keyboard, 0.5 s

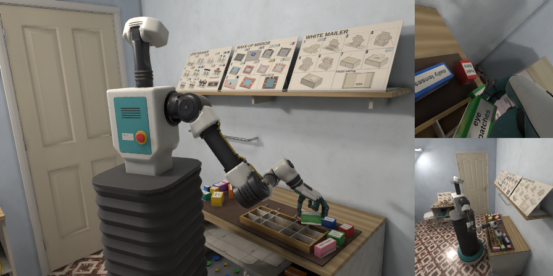R 400 586 1122, 2 100 -5, 94 -3 -33, 74, tips 15 -1 124, 24 88 125, 6 89 125, -10 43 57, -22 42 52. Base. Camera 699, -1 21 98, 100 6 0

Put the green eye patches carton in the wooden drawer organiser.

> a36 f4 s39 k1 e19 x14
